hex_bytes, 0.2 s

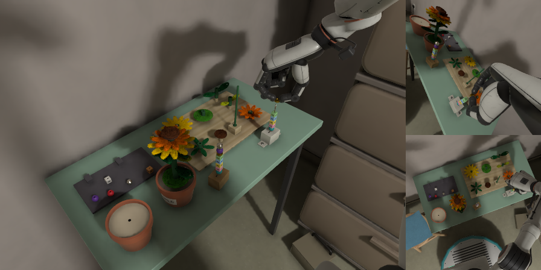R 205 462 658, 0 100 0, -96 0 28, 0, tips 24 51 155, 26 80 156, 9 64 89, -15 61 79, -31 59 72. Base. Camera 1368, -1 67 74, 100 2 0

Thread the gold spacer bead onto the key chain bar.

80B80B828800800800FF8800800800800800800800800800800800800800800800800800800
